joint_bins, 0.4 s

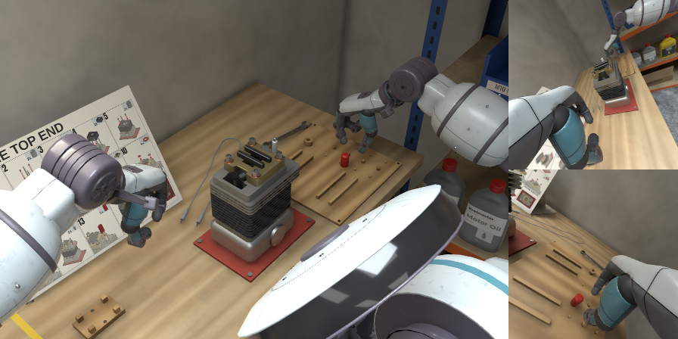R joints 14 76 36 101 80 -68 -2, 634 -666 887, 1 0 -100, 100 8 1, 18, tips 22 31 153, 22 85 155, 9 54 93. L joints 133 39 -76 119 90 -69 23, 617 -44 1047, 1 0 -100, -49 87 0, 12, tips 24 -35 134, 26 -81 136, 9 -54 93. Torso joints 290. Base. Camera -30 322 1786, 55 -53 -65, -70 -71 -1

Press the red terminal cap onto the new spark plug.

126 127 121 135 123 134 136 39 128 128 128 128 128 128 128 128 128 128 128 128 128 128 128 128 26 128 128 128 128 128 128 128 128 128 128 128 128 128
